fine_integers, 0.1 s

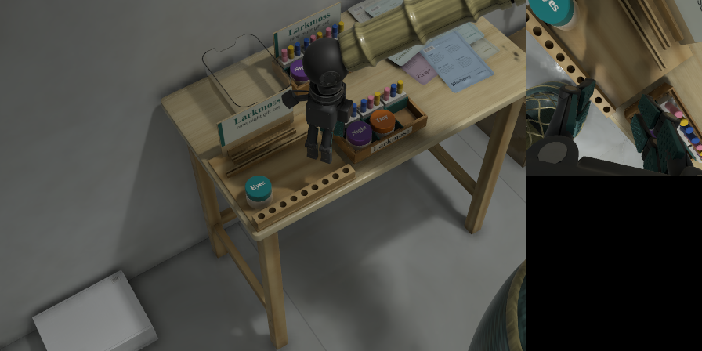R 677 137 109, 0 0 -100, 71 -70 0, 62. Camera -191 521 1324, 56 -16 -81, -35 -93 -6
67703,13694,10883,28923,12165,55,6159

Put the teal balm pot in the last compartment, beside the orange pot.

66796,18669,10770,28933,12295,14,6161
